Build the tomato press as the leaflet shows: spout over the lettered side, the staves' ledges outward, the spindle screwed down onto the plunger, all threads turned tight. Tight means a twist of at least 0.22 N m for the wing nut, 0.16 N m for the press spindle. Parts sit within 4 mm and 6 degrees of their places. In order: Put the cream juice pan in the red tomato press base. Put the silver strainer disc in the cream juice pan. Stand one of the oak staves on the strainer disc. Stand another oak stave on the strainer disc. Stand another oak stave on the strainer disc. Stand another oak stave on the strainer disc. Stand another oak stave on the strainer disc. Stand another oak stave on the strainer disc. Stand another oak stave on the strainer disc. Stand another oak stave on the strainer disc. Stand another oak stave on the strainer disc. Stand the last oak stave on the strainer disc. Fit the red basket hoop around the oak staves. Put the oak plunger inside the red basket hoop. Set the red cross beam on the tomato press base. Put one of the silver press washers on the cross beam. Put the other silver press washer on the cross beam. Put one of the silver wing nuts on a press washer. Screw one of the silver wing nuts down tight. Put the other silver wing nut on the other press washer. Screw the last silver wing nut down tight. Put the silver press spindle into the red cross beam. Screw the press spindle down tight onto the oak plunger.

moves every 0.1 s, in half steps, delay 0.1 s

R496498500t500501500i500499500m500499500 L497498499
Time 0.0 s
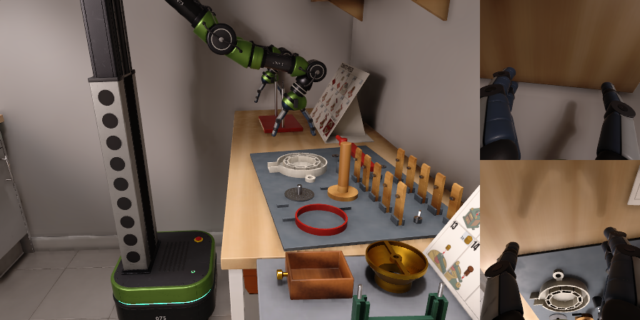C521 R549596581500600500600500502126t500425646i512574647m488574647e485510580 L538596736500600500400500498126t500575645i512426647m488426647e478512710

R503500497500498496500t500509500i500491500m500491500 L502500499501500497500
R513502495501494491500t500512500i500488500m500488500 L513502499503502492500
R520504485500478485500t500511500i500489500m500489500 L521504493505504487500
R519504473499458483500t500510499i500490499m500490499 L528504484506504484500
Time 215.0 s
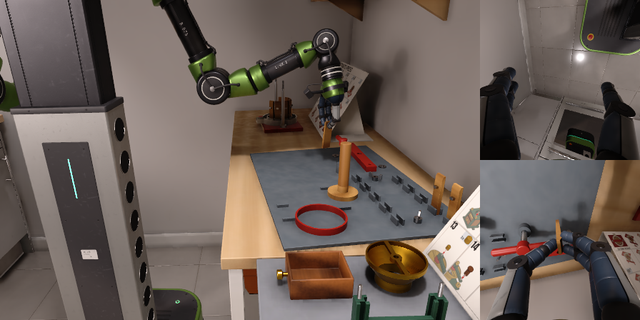C521 R569573527503594534477468592003t500490645i512509647m488510646e482542532 L338604568501595530495530405126t500575645i512426647m488426647e334530484

R501498450500504500500 B511502507
R500498454 B510502507
R501500461 B508501506
R500498463499502498500 B507501505
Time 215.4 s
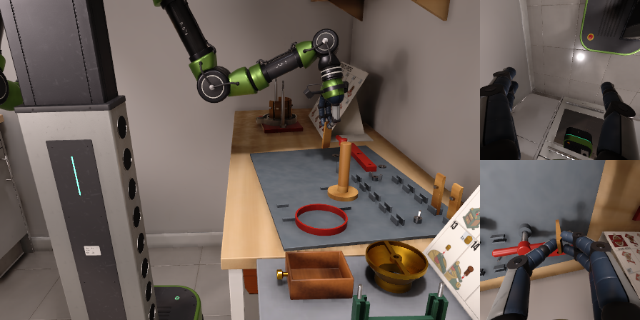C521 R569574527502594534477468592003t500490645i512509647m488510646e482542535 L337604571501595530497530405126t500575645i512426647m488426647e334530487

R500498470 B506501504
R499498472500504500500 B506501503
R500498478 B505501503
R500498485i500490496
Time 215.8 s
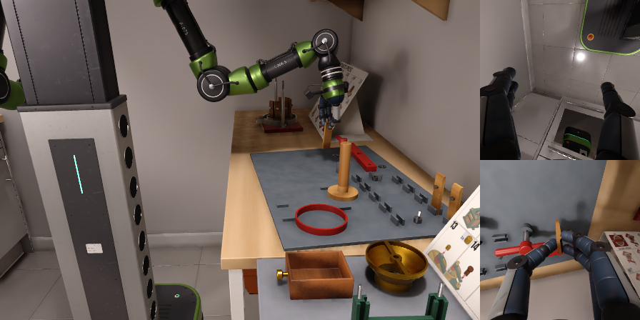C521 R569574526503594534477468592003t500490645i512509647m488510646e482541537 L336604573500595530498530405126t500575645i512426647m488426647e334530489

R499498492 B502500501
R498498494
hold
hold
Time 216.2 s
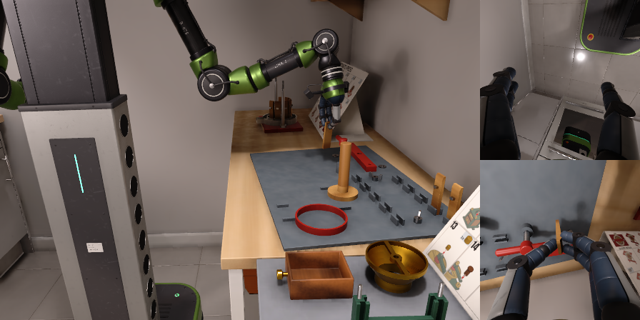C521 R569574526503594534477468592003t500490645i512509647m488510646e483541538 L336604574500595530498530405126t500575645i512426647m488426647e334530489

hold
hold
R501498519503494501500
R506498545506488500500
R513494583513476501500
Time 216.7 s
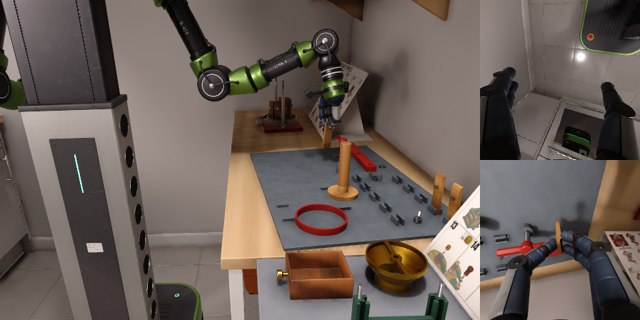C521 R569574527503594534477468592003t500490645i512509647m488510646e483541538 L336604574500595530498530405126t500575645i512426647m488426647e334530489

R515490618518468501500
R515484645522460501500
R511480660524458501500
R506472664523458499500
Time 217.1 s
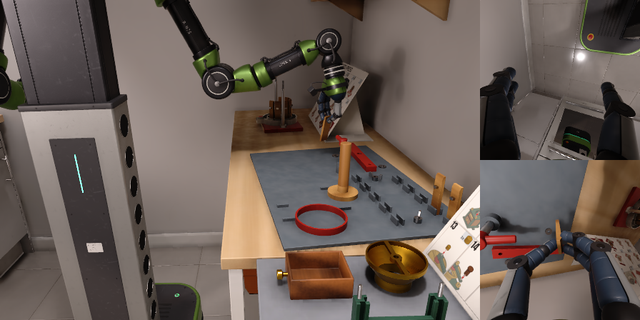C521 R572572548494590543460458581003t500490645i512509647m488510646e487539543 L336604574500595530498530405126t500575645i512426647m488426647e334530489

R502466664523458499500
R497458664522460500500
R494452663522462500500
R489446661520464500500
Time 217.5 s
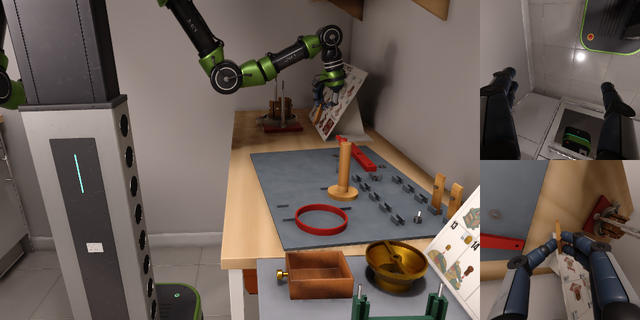C521 R573566576482584552442449563003t500490645i512509647m488510646e492537550 L336604574500595530498530405126t500575645i512426647m488426647e334530489

R484442658519468499500
R479438656517470499500
R474436654514474498500
R466434653511478500500
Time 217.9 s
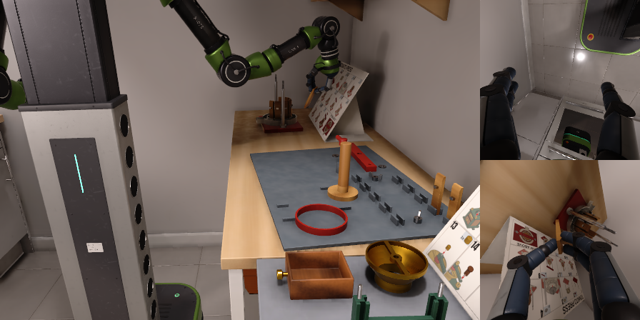C521 R570557604472578555431443545003t500490645i512509647m488510646e497532560 L336604574500595530498530405126t500575645i512426647m488426647e334530489

R462434653509482501500
R455434651507488501500
R448440650505494502500
R441448648502502504500
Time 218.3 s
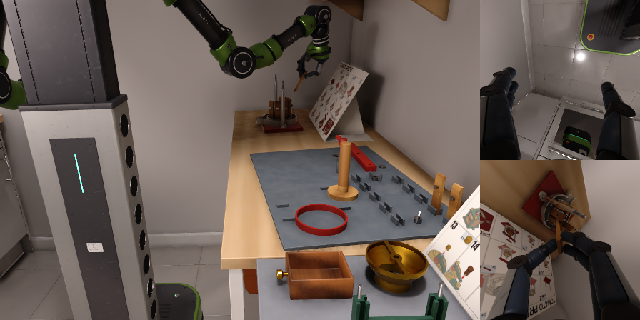C521 R565547627466576556427441535003t500490645i512509647m488510646e499528569 L336604574500595530498530405126t500575645i512426647m488426647e334530489

R434462649495512504500
R424486645486526504500
R416514635480538504500
R410552611471552499500
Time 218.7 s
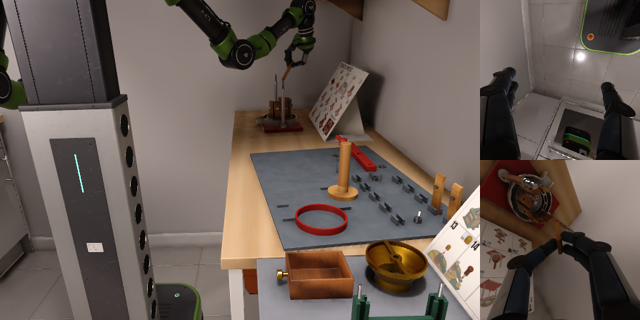C521 R554540654467576556431441541003t500490645i512509647m488510646e497523583 L336604574500595530498530405126t500575645i512426647m488426647e334530489

R411586583465562495500
R419616545460566488500
R432628513460564482500
R457622496466552480500
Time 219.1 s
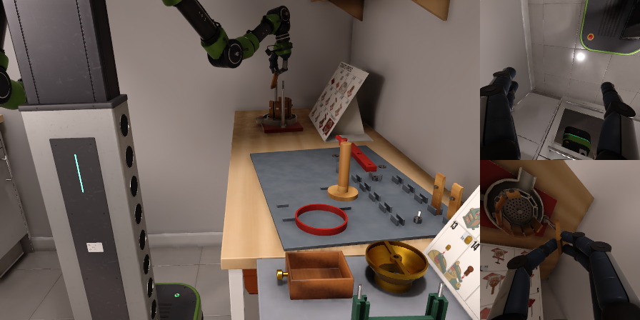C521 R539556670490589545452456576003t500490645i512509647m488510646e483525594 L336604574500595530498530405126t500575645i512426647m488426647e334530489

R481604491473538481500
R502572495
R510546498493510494500
R509520501
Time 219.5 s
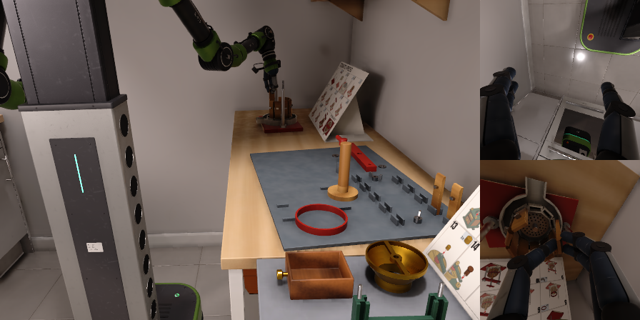C521 R536573669506594532466472590003t500490645i512509647m488510646e479526595 L336604574500595530498530405126t500575645i512426647m488426647e334530489

hold
hold
R499498498
hold
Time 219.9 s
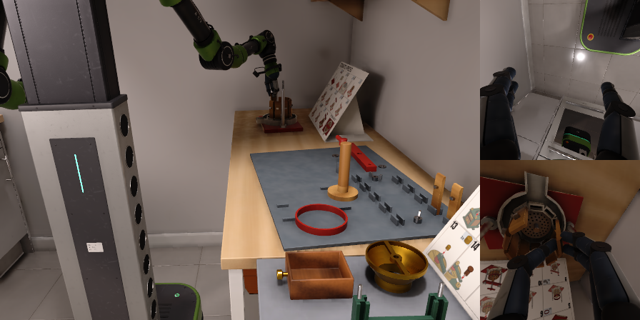C521 R537576670508595531467473590003t500490645i512509647m488510646e480526596 L336604574500595530498530405126t500575645i512426647m488426647e334530489

hold
hold
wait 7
R501504497498500501500
R506508498498502501500
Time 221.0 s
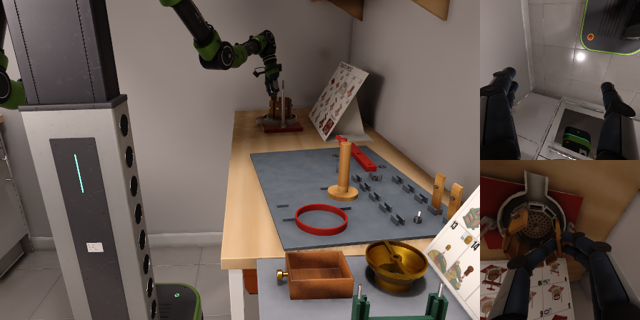C521 R537576670508595531467473590003t500490645i512509647m488510646e480525596 L336604574500595530498530405126t500575645i512426647m488426647e334530489

R507508497
R505506496
R500504496
R498502494
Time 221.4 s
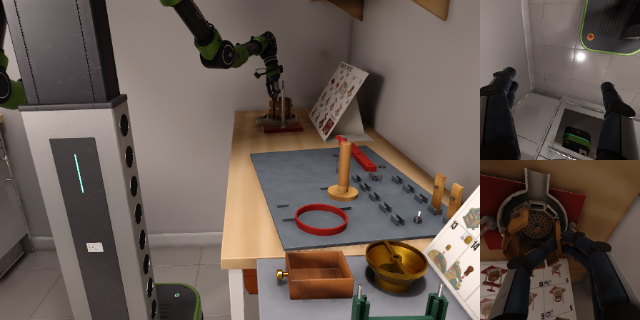C521 R538578669507595531468473591003t500490645i512509647m488510646e481525597 L336604574500595530498530405126t500575645i512426647m488426647e334530489

R498500494
R498500494
R498500494
R496500495
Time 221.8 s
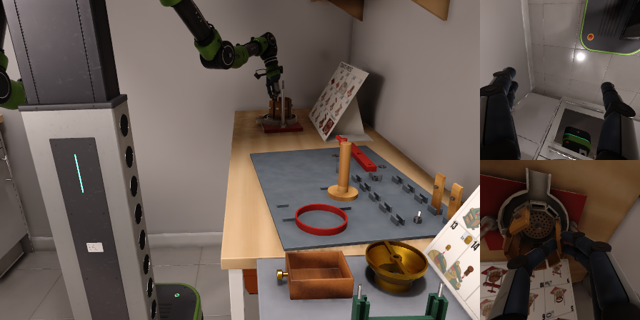C521 R538578669507595531468473591003t500490645i512509647m488510646e480525596 L336604574500595530498530405126t500575645i512426647m488426647e334530489

R494500496
R491500499
R493502505499498503500
R496502510497498503500
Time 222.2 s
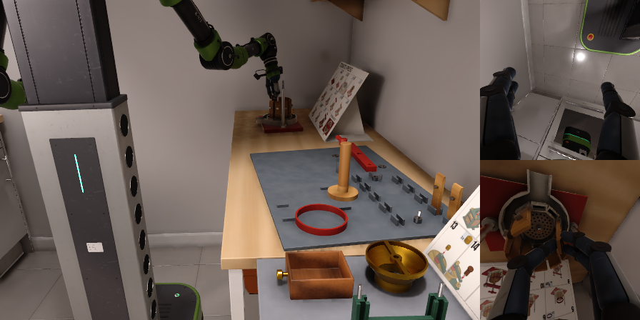C521 R538579669507595531468473591003t500489645i512509647m488510646e480525596 L336604574500595530498530405126t500575645i512426647m488426647e334530489

R498500510
R498500505499500503500
hold
hold
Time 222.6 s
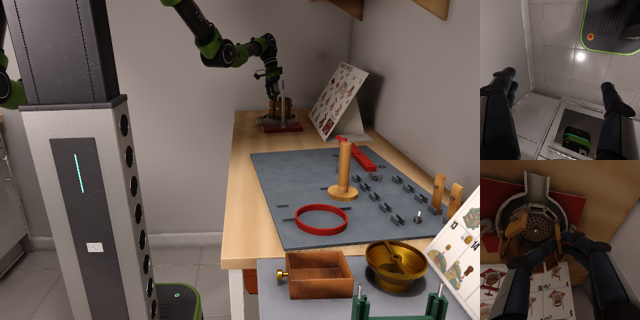C521 R538579670506595529468474591003t500490645i512509647m488510646e481523598 L336604574500595530498530405126t500575645i512426647m488426647e334530489

hold
R504502509497498508500
R508508520494496516500
R512512523494496518500
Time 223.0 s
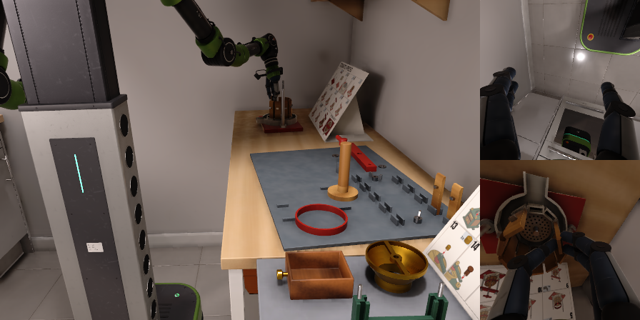C521 R538580672501596528468474591003t500490645i512509647m488510646e484520601 L336604574500595530498530405126t500575645i512426647m488426647e334530489

R508514518495498515500
R504512509
R501508502
hold
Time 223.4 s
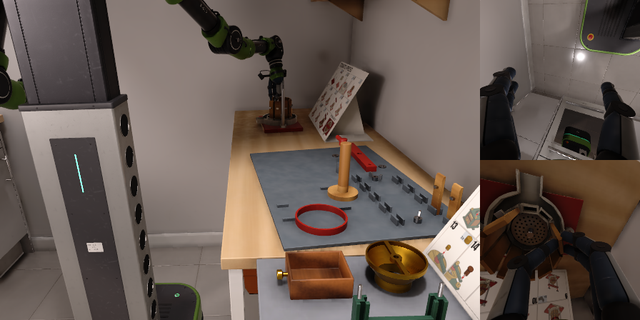C521 R539583674495597526469474591003t500490645i512509647m488511647e488512605 L336604574500595530498530405126t500575645i512426647m488426647e334530489

Rt500508497i500489495m500490496
hold
hold
Rt500506498i500491496m500492497
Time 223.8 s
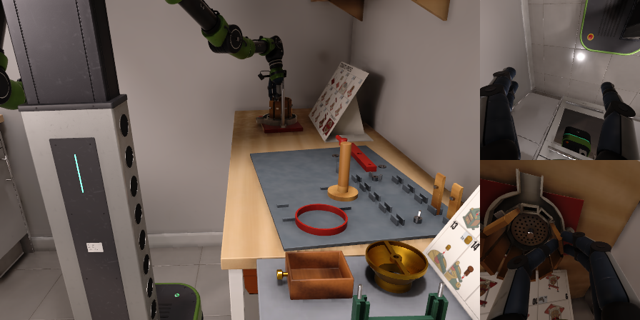C521 R539583674495596526469474591003t500490645i512509647m488511647e488512606 L336604574500595530498530405126t500575645i512426647m488426647e334530489

Rt500502499i500497499m500497499
Rt500499500i500501500m500501500
Rt500498500i500502500m500502500
Rt500497500i500503500m500503500
Rt500496500i500504500m500504500
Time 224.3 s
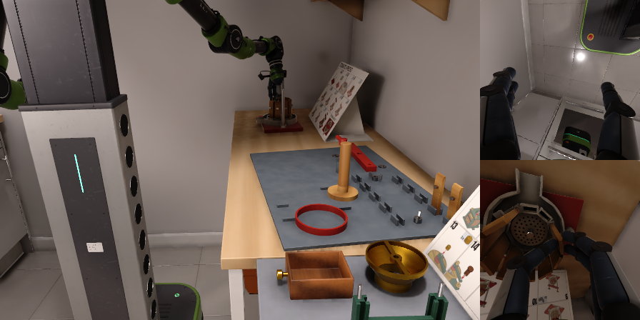C521 R539583674495596526469474591007t500488645i512511647m488513647e488512606 L336604574500595530498530405126t500575645i512426647m488426647e334530489

Rt500492500i500508499m500507499
Rt500494500m500505499
Rm500503500
Ri500502500
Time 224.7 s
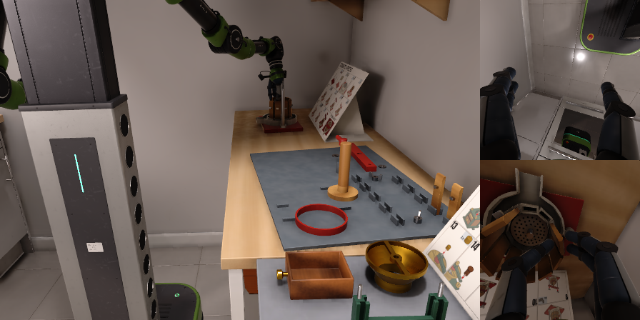C521 R539583674495596526469474591020t500481645i512518646m488519646e488512605 L336604574500595530498530405126t500575645i512426647m488426647e334530489

R497496499
R497486499
R497474497
R498462494505510496500
